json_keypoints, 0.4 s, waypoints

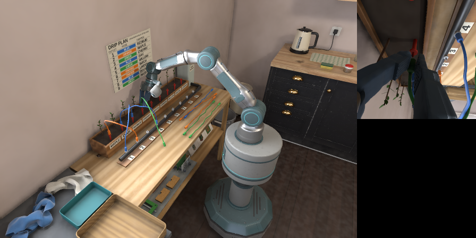R 724 -13 157, 21 42 -88, -85 53 5, 12. Base. Camera 170 1177 1001, 21 -78 -60, -97 -25 -1
{"arm": {"points": [698.5, -63.8, 263.0, 737.3, -21.6, 156.3, 710.1, -4.7, 158.0]}, "base": [0.0, 0.0, 0.000]}

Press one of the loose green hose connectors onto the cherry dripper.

{"arm": {"points": [698.9, -65.6, 253.4, 732.6, -20.3, 147.0, 715.5, -9.6, 148.0]}, "base": [0.0, -0.1, 0.000]}
